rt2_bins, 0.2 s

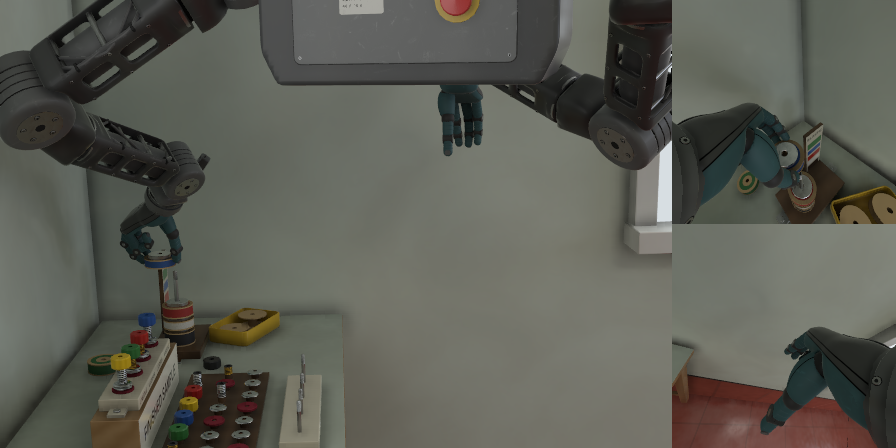R 525 74 368, 0 0 -100, 100 0 0, 96, tips 15 -12 123, 21 106 124, 4 106 125, -13 107 122. L 357 576 183, 41 -1 -91, -3 -100 0, 49, tips 15 -14 125, 24 -78 125, 6 -79 125, -10 -42 57. Base. Camera -1081 -275 591, 92 33 -21, 33 -94 -3

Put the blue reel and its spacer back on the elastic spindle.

0 128 128 128 128 128 128 0 128 128 128 128 128 128 128 128 128 128 128 128 135 117 126 128 128 128 163 128 128 128 128 128 128 128 128 128 128 127 127 128 128 128
